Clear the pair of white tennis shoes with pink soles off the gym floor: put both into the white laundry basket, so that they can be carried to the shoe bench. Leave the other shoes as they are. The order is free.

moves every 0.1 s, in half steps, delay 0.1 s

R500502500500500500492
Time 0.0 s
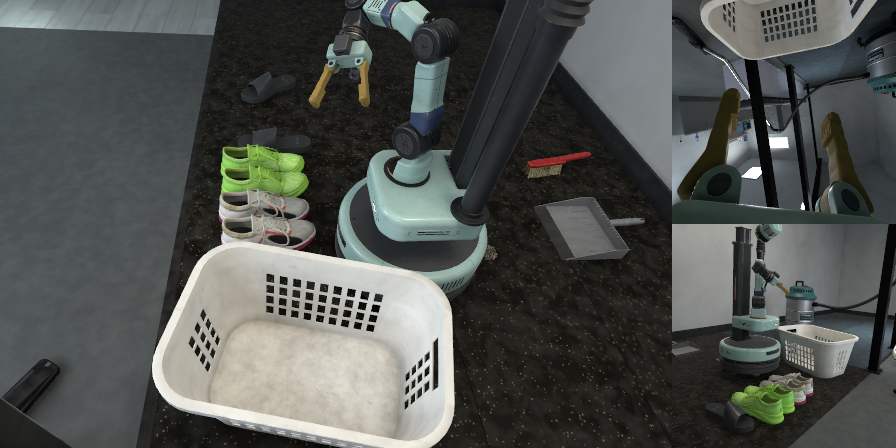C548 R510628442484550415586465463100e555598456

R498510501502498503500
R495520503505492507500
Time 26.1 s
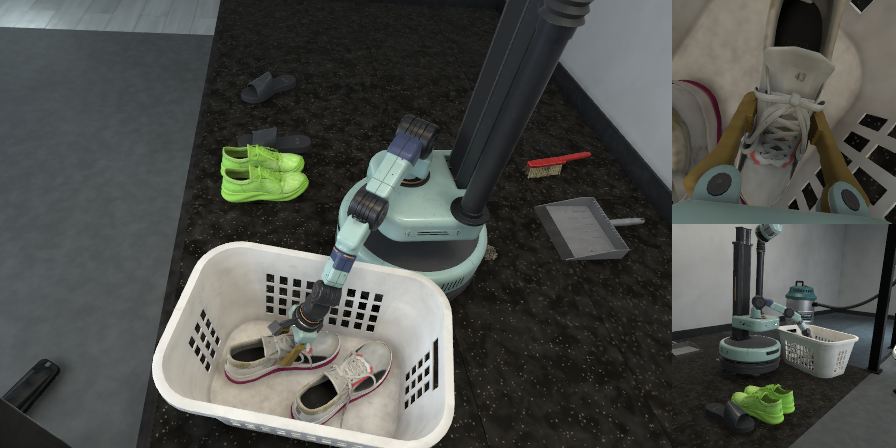C548 R487757368460591485472504596060e530669408

R499502498
hold
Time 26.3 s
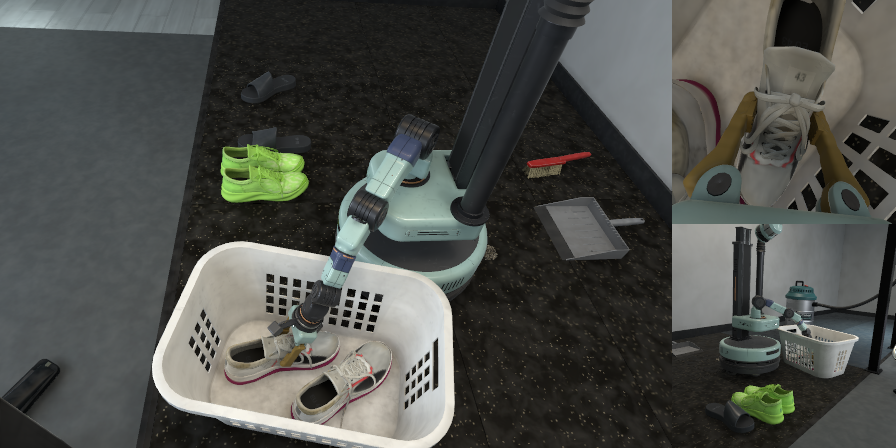C548 R487757368460591485472504596060e530670408

hold
hold
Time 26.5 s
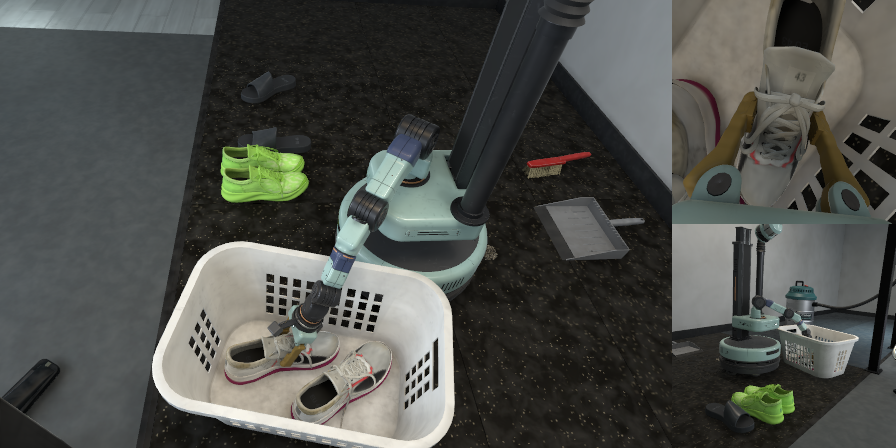C548 R487757368460591485472504596060e530670408

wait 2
R498500494
hold
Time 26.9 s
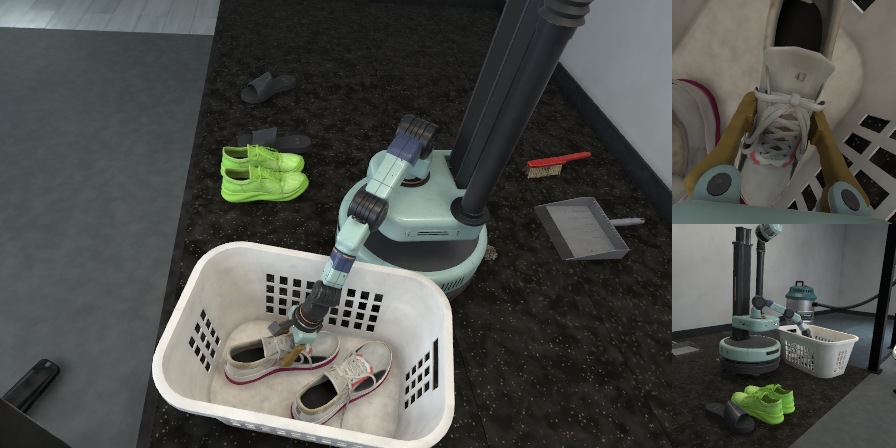C548 R487757367460591485472504596060e530670408

hold
hold
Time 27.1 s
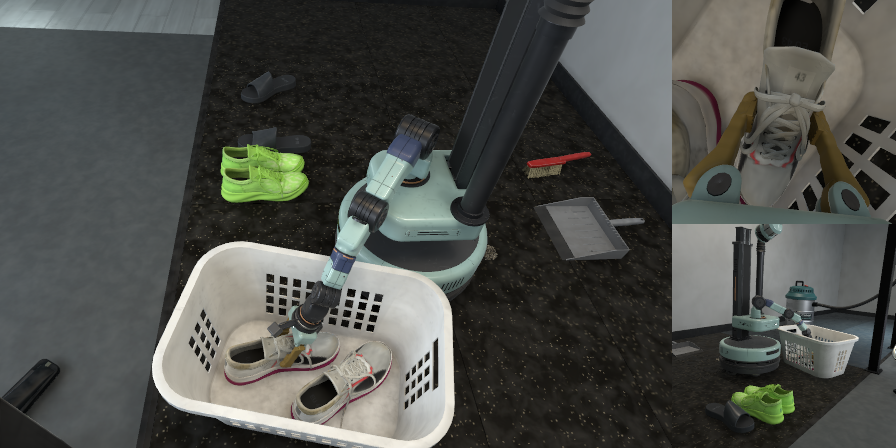C548 R487757367460591485472504596060e530671408

R499484498500500500532
R499462498
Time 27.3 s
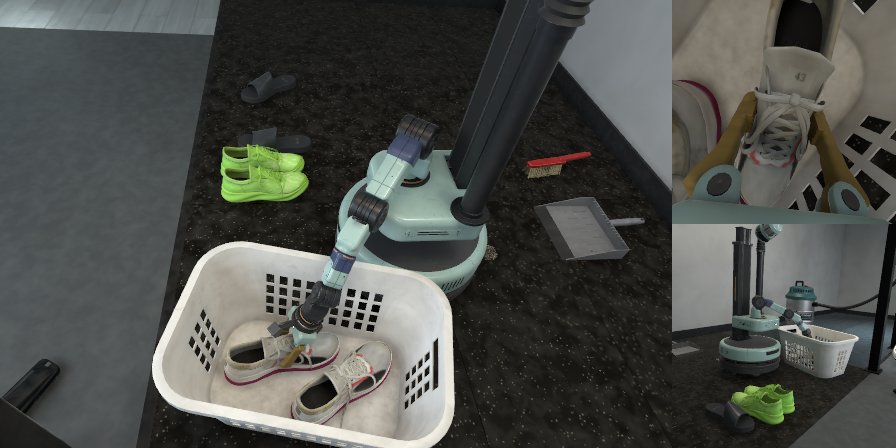C548 R487756367461591485472503596060e530669408

R499436498
R501420502503502501500
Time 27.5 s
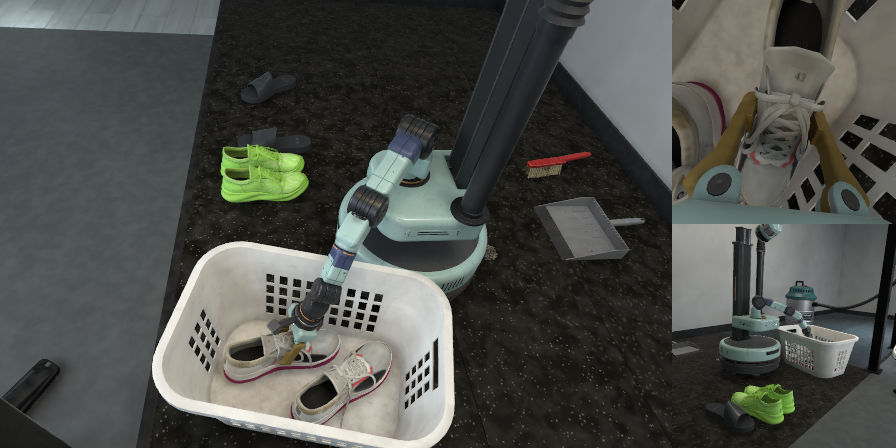C548 R487750367461591485472504596061e529661406

R502406503
R505400507504502499500
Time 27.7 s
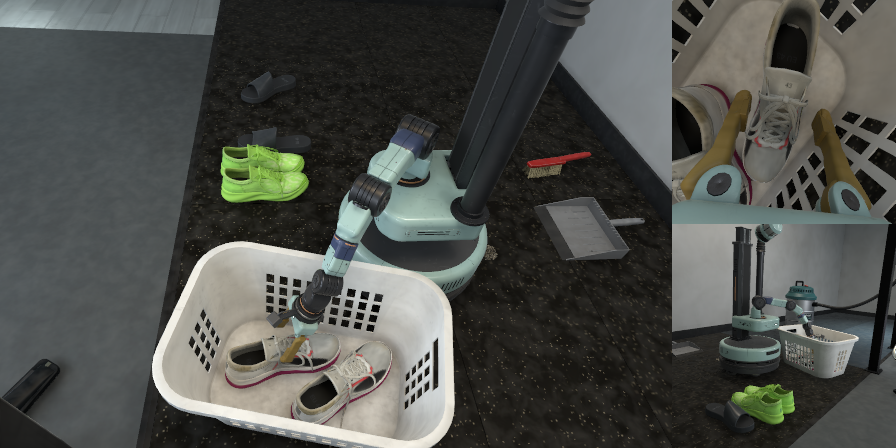C548 R487740367460591486472503596092e529651406

R506396508
R510396510
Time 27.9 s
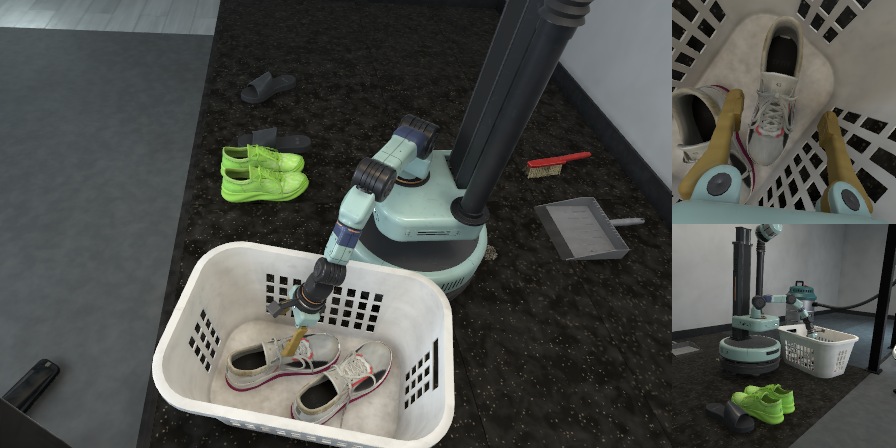C548 R488729368460591487473502596092e530640407

R511398512
R513398515502500499500
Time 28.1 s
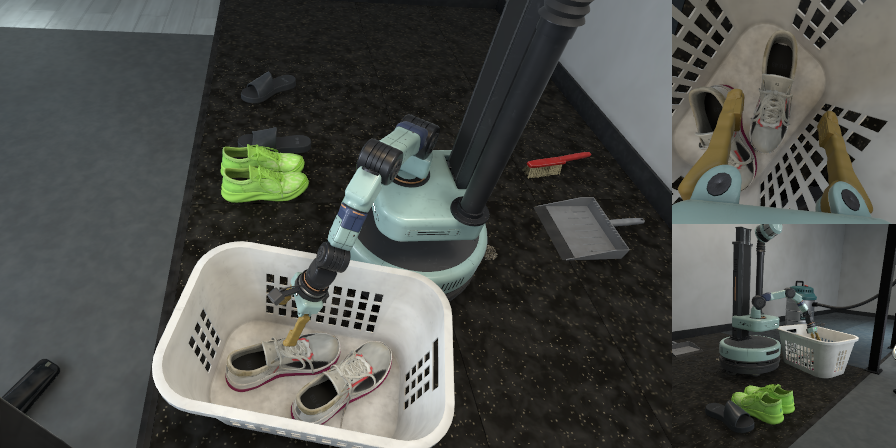C548 R489718369460591487473502596092e531631409

R512398518
R514398520
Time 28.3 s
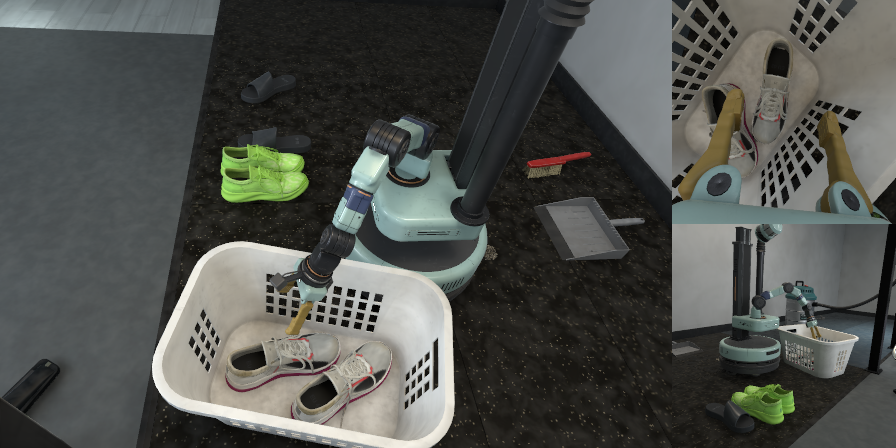C548 R490707370460591487473502596092e534623413

R515404521
R516412520500500500500
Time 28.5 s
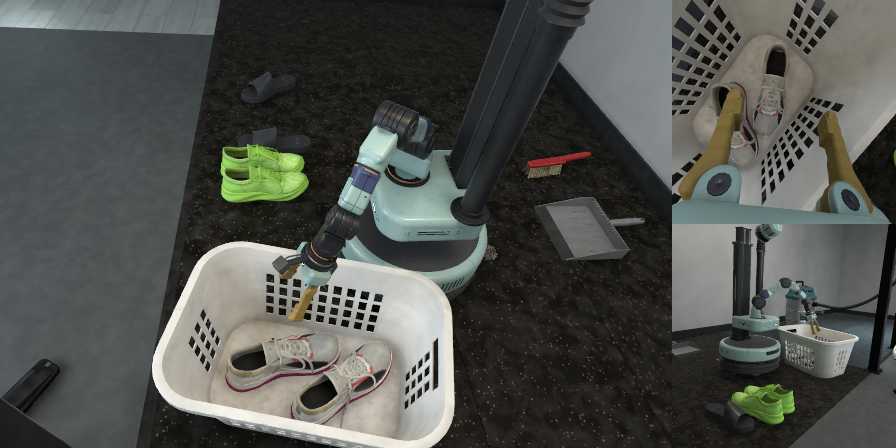C548 R491696373460591487473502596092e537616417

R515424519
R511434516497500499500
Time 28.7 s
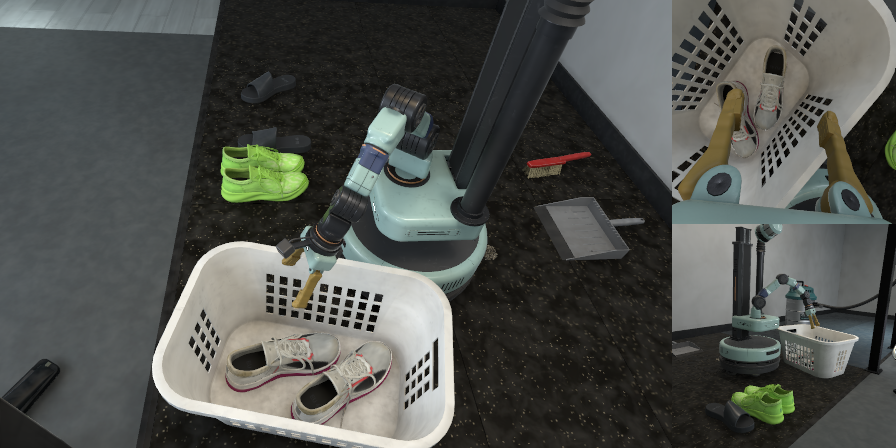C548 R493687375460591486472502596092e539611421

R509448513
R507462510
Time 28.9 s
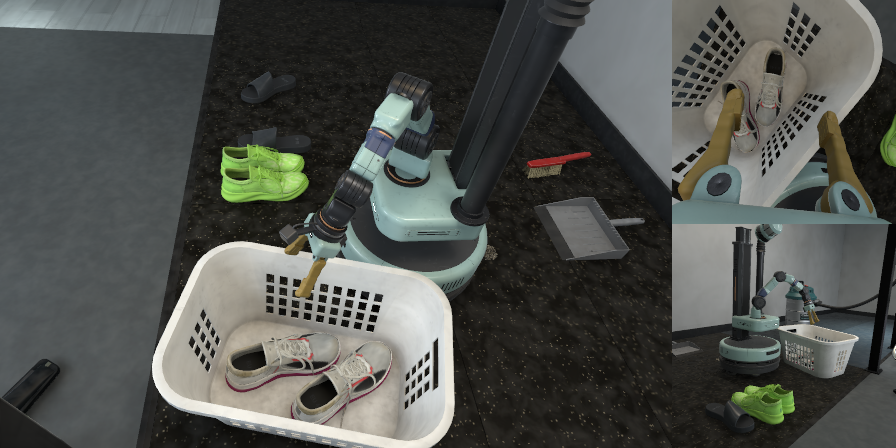C548 R494681376460591485472504596092e541608425

R503480505
hold
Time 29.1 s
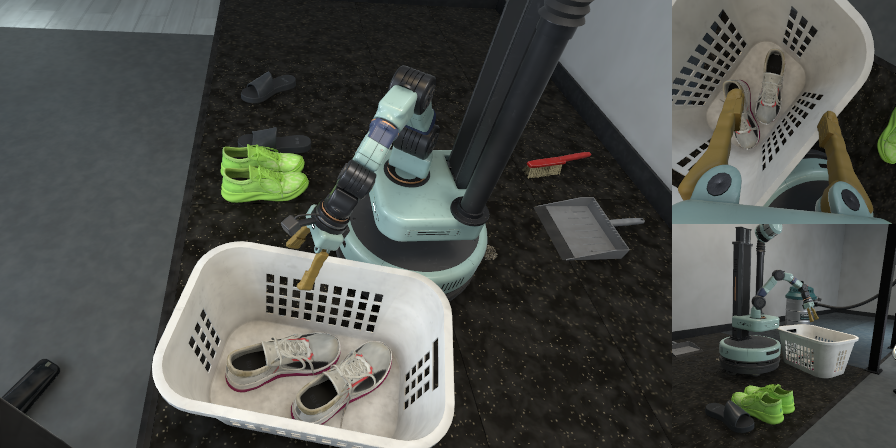C548 R495679377460591485472504596092e542607426

hold
hold
hold
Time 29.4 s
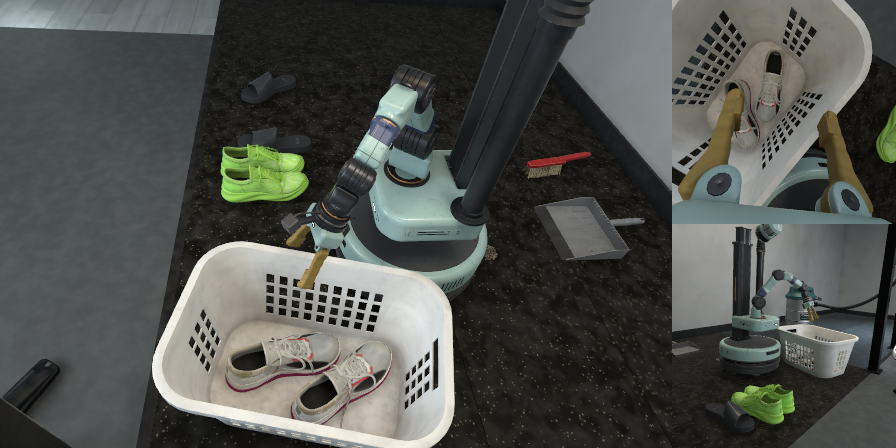C548 R494679377461591485473504596092e542607426

hold
R501502502
R502502503
hold
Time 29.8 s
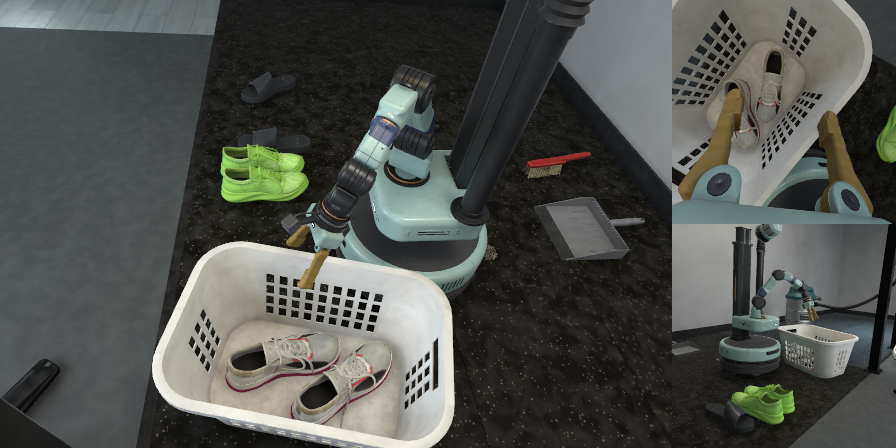C548 R495679377461591485473503596092e542607426

hold
hold
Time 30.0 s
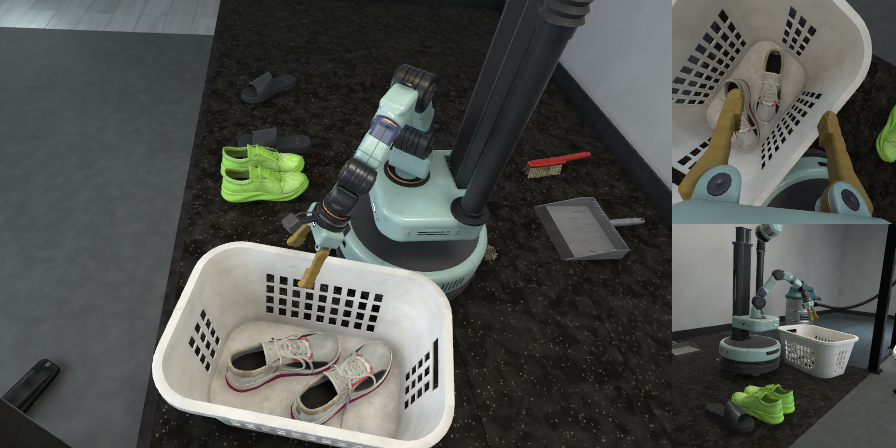C548 R495679377461591485473503596092e542607426

hold
hold
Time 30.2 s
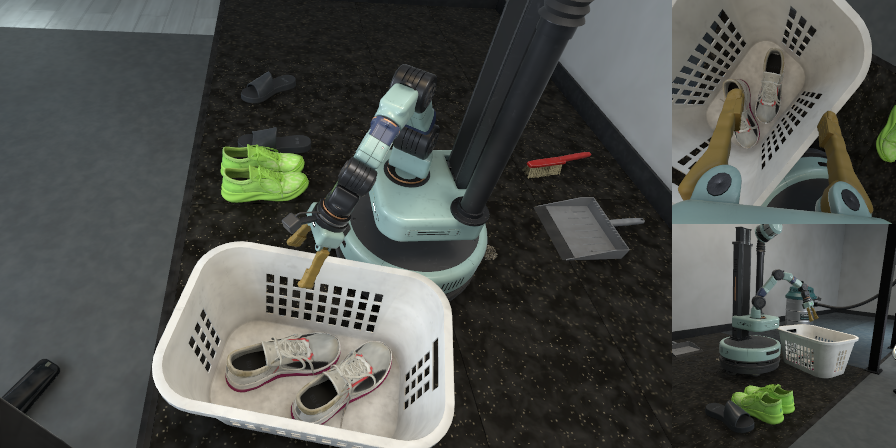C548 R495678377461591485473504596092e542607426

hold
hold
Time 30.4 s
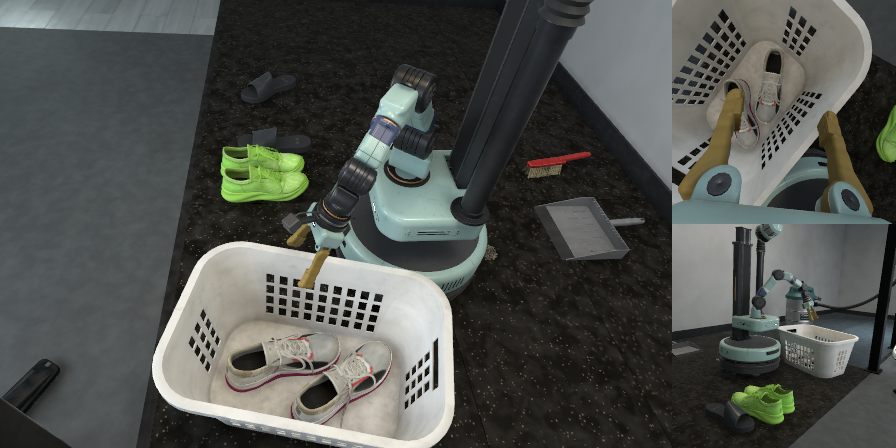C548 R495678377461591485473504596092e542607426

hold
hold
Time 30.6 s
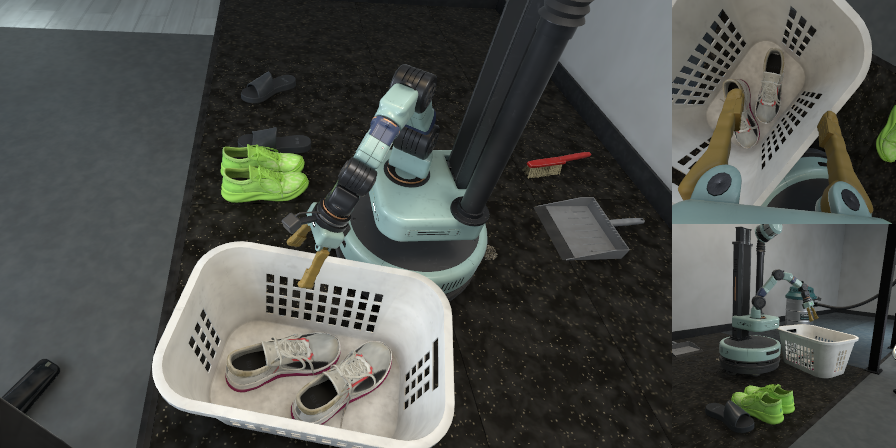C548 R495679377461591485473504596092e542607426

done
